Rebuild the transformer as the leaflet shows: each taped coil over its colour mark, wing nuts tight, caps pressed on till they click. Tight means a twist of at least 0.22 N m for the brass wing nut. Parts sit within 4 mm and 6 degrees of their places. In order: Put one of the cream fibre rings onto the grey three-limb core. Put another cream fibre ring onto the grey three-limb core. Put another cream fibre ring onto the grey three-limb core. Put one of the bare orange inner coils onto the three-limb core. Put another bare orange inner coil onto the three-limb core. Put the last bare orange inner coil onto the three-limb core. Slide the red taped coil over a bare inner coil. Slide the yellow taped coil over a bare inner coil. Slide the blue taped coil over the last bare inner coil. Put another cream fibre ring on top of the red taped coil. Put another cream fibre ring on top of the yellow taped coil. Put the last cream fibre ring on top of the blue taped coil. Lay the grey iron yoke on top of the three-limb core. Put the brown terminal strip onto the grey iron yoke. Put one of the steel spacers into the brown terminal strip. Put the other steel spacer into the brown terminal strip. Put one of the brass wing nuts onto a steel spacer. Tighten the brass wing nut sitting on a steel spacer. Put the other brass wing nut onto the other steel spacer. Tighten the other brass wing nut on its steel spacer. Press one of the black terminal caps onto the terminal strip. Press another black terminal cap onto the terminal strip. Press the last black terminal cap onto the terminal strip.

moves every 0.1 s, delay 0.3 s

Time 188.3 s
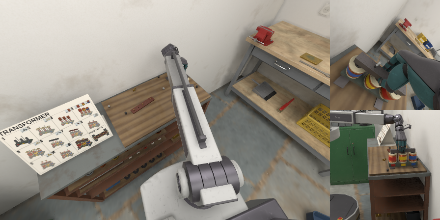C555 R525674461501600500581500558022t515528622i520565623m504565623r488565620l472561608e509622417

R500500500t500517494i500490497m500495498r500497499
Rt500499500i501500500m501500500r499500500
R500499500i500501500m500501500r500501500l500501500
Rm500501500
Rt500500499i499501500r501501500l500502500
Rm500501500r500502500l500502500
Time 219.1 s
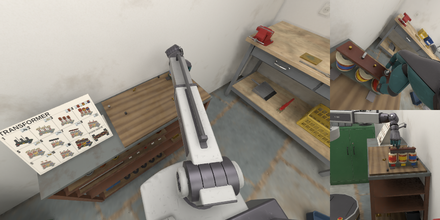C555 R530671452497600497582505557010t517526604i517569605m507534582r491531577l482531568e515619411

R491486500500485500500m499501503
R477492498501478500500
R463498496501474500500
R451502494500473500500
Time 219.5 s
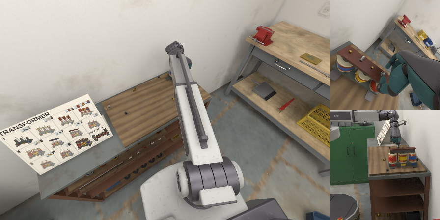C555 R529665452497600496578505562011t517526604i517569605m507535585r491531578l482532570e515613409

R444506492500475500500
R442509489501477500500
R441510488501479501500
R441511486500480501500
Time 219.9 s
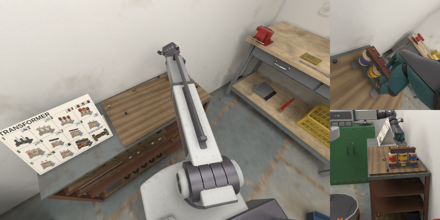C555 R511664450499600496549504587011t517526604i517569605m506536587r491531578l482532570e505613401

R442512484500481501500
R443513483500482501500
R443514482500483501500
R444514480501483501500
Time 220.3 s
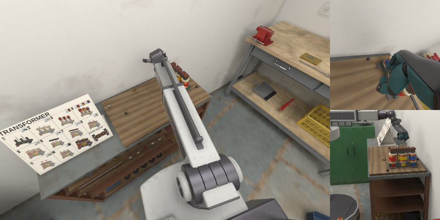C555 R485668443501600497519503598011t517526604i517569605m506536587r491531578l482532570e491617393

R444515479500483501500
R445515478500483501500
R446515477500483502500
R447516475500482502500
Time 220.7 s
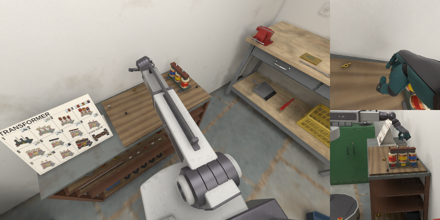C555 R461674434501600498492502600011t517526604i517569605m506536587r491531578l482532570e476622385

R448517474500482501500
R448518473500482501500
R449518472499481501500
R451519470499479501500
